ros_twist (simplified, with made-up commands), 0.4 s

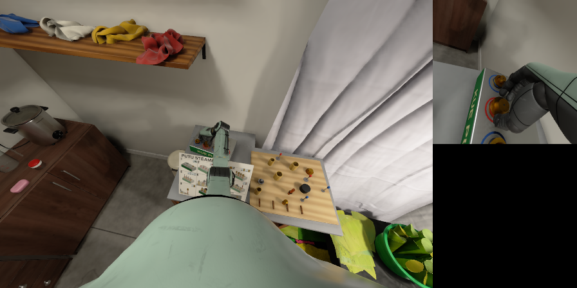R 755 40 893, 1 -1 -100, 73 69 0, 41, tips 19 26 149, 31 86 150, 8 86 150, -13 49 80. Base. Camera 104 30 1747, 60 -6 -80, -7 -100 2

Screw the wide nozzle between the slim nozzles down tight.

twist: {linear: {x: 0.001, y: 0.001, z: 0.003}, angular: {x: 0.01, y: 0.01, z: 0.22}}
gripper: {position: 0.041}
thumb: {thumb_x: 0.000, thumb_y: 0.000, thumb_z: 0.000}
index: {index_x: 0.000, index_y: 0.000, index_z: 0.000}
middle: {middle_x: 0.000, middle_y: 0.000, middle_z: 0.000}
ring: {ring_x: 0.000, ring_y: 0.000, ring_z: 0.000}
cmd_vel: {linear: {x: 0.000, y: 0.000}, angular: {z: 0.000}}
